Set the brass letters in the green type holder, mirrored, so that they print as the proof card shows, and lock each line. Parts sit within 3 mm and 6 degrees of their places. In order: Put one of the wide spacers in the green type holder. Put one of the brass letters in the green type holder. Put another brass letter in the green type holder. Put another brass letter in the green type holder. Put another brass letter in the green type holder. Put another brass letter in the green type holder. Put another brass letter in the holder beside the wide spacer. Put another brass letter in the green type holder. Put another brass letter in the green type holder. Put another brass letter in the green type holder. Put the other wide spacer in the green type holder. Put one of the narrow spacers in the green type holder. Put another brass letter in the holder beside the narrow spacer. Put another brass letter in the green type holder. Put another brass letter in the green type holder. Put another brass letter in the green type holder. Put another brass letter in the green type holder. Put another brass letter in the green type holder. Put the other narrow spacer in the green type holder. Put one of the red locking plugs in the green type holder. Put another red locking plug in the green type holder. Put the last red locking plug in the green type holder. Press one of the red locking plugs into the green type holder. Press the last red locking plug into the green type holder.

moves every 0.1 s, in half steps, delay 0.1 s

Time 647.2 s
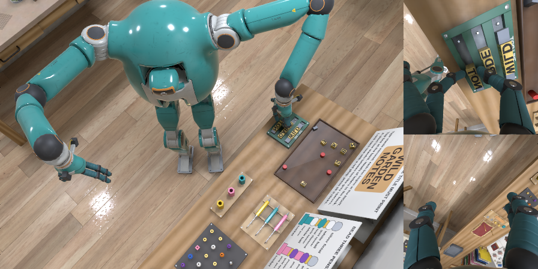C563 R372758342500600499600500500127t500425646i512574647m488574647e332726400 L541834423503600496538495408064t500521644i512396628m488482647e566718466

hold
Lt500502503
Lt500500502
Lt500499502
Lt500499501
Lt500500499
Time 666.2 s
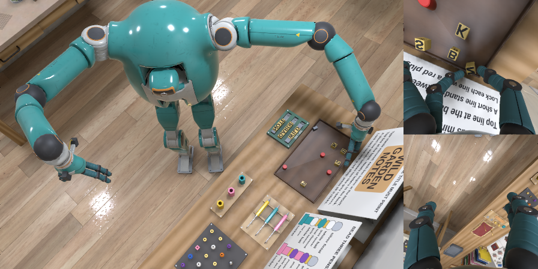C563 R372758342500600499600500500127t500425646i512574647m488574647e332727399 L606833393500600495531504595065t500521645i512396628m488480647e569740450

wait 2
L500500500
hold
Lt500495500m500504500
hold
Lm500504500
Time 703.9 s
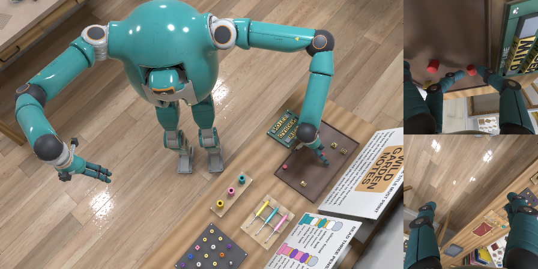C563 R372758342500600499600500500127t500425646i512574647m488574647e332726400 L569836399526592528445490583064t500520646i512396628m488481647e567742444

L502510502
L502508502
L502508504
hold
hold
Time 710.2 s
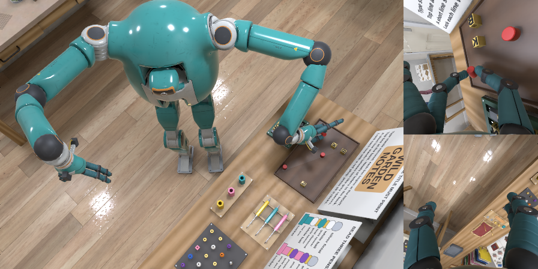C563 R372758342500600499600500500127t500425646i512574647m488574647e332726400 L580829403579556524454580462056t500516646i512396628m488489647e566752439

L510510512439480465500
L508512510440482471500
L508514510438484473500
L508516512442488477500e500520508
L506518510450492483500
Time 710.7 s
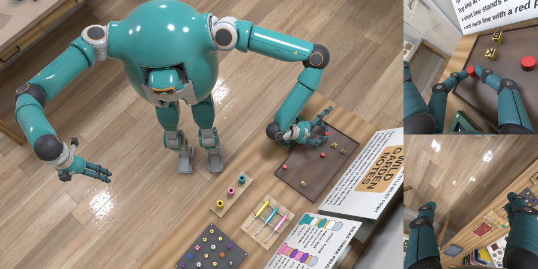C563 R372758342500600499600500500127t500425646i512574647m488574647e332726400 L583833405590542509484553417056t500516646i512396628m488489647e566758442

L504512504470496490500
hold
hold
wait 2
L500502502
L500506500
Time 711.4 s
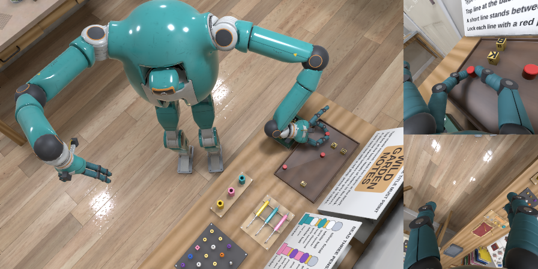C563 R372758342500600499600500500127t500425646i512574647m488574647e332726400 L584834406592539505487542410056t500516645i512396628m488489647e566760443

L500508500
L500506500
L500506500
hold
L500504500
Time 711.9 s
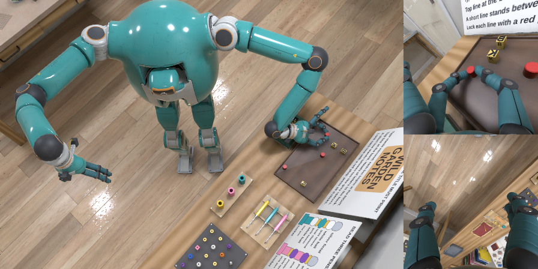C563 R372758342500600499600500500127t500425646i512574647m488574647e332726400 L584836406592539506487543410056t500516645i512396628m488489647e566761442

hold
hold
Lt500506500m500496500
Lt500505499
hold
Lt500503500m500496499
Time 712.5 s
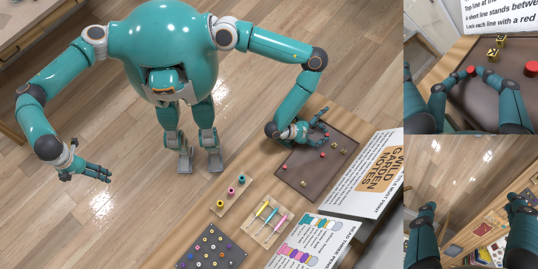C563 R372758342500600499600500500127t500425646i512574647m488574647e332726400 L584836406592539506487543410061t500520645i512396628m488486647e566761442

Lt500501500m500496499
Lt500500501m500496500
hold
Lm500498500
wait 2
L498494500500500504500
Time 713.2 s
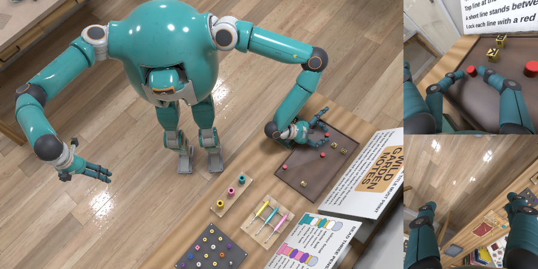C563 R372758342500600499600500500127t500425646i512574647m488574647e332726400 L584836406592539506487543410065t500521646i512396628m488481646e566761442

L496486500498500508500
L496482500498500512500
L496478500500500514500
L496476500500500514500
L494476498498498516500
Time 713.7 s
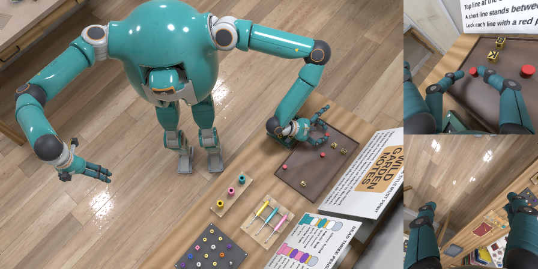C563 R372758342500600499600500500127t500425646i512574647m488574647e332726400 L583831406587549505483540410065t500521646i512396628m488481646e568753446

L494478498498498516500
L496478500500500514500
L496482500500500510500
L498488500498500508500
L498496500
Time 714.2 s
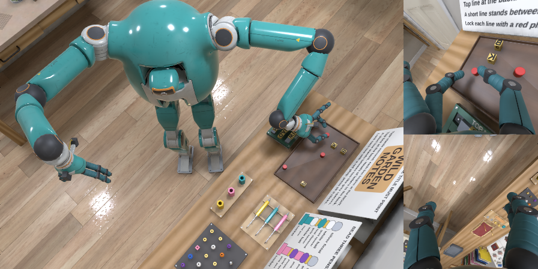C563 R372758342500600499600500500127t500425646i512574647m488574647e332726400 L581826406581559505478537410065t500521646i512396628m488481646e569745449

hold
L500500500
hold
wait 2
L502500500502488506500
L504502498502474514500
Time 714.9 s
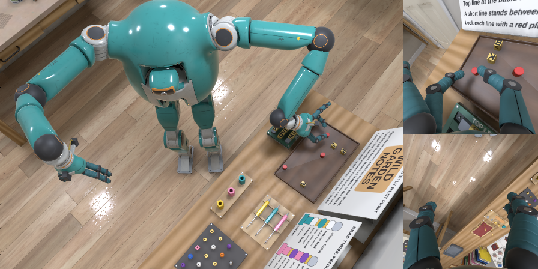C563 R372758342500600499600500500127t500425646i512574647m488574647e332726400 L581826406579560508481537409065t500521646i512396628m488481646e569745449

L508502496498458522500
L510500498496446528500
L510500498492440530500
L510500500488440530500
L510502500484440528500
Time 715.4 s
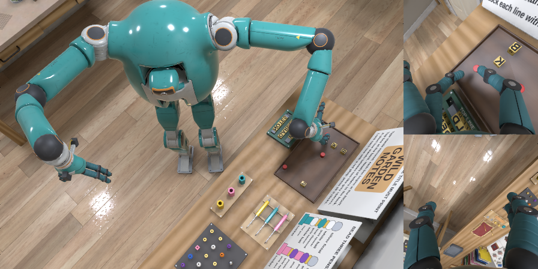C563 R372758342500600499600500500127t500425646i512574647m488574647e332726400 L583827406549579536518532407065t500521646i512396628m488481646e568743448

L512502502480440526500
L512504504476440522500
L510502504474440520500
L510502504472440516500
L510504504470440512500
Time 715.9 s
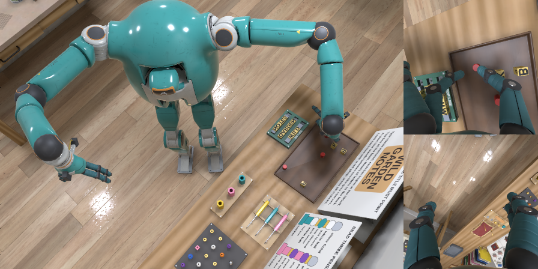C563 R372758342500600499600500500127t500425646i512574647m488574647e332726400 L585828407510594533562521424065t500521646i512396628m488481646e569739453

L508506508470440510500
L508504508468440507500
L508504506470444502500
L504504506474452498500
L502502504480466498500
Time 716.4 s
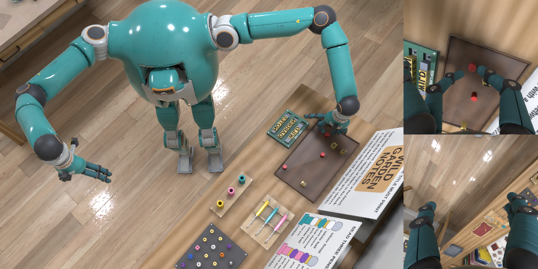C563 R372758342500600499600500500127t500425646i512574647m488574647e332726400 L586830407494599509591509459065t500521646i512396628m488481646e569731460

L502502502488478498500
L502502502494490498500
L500504502
hold
hold
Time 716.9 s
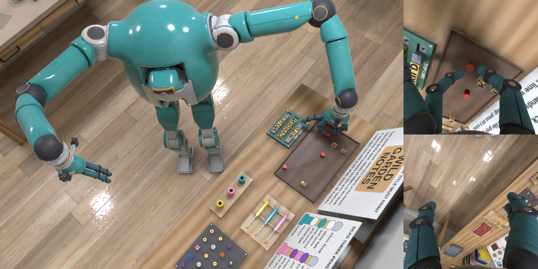C563 R372758342500600499600500500127t500425646i512574647m488574647e332726400 L586830408495600500596505472065t500521646i512396628m488481646e568726463

hold
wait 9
L498504500
L496508500
L498512500
L500516500
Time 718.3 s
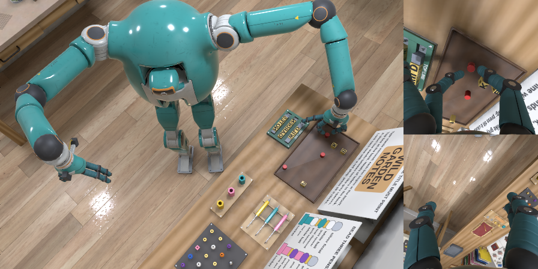C563 R372758342500600499600500500127t500425646i512574647m488574647e332726400 L586832407495600500596505472065t500521646i512396628m488481646e568727463

L500518500
L500516500
L500510500
hold
hold
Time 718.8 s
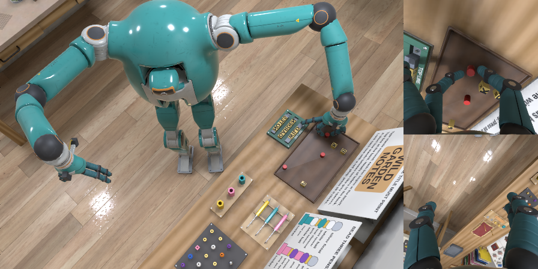C563 R372758342500600499600500500127t500425646i512574647m488574647e332726400 L586835407495600500596505472065t500521646i512396628m488481646e569730462

hold
Lt500495500m500503501
hold
Lm500503501
Lm500504500
Lm500505500
Lm500505499
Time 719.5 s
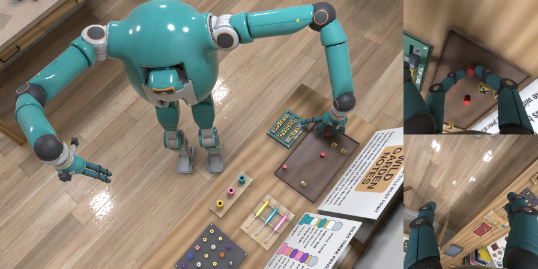C563 R372758342500600499600500500127t500425646i512574647m488574647e332726400 L586835407495600500596505472058t500516646i512396628m488485648e569730462

Lm500505499
Lm500506498
Lt500498499m500506498
Lt500497498m500506498
Lt500495498m500506498
